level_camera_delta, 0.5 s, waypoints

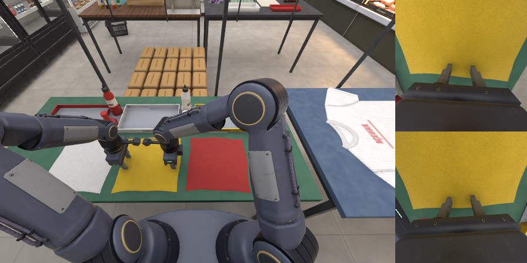R -103 635 327, 0 100 0, -2 0 100, 45. L -312 635 326, 0 100 0, 1 0 -100, 45. Base. Head 0 52. Camera 648, 0 79 61, 100 0 0

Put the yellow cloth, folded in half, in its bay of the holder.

R502503500500500500490 L498503501500500500490 B500500500 E499500
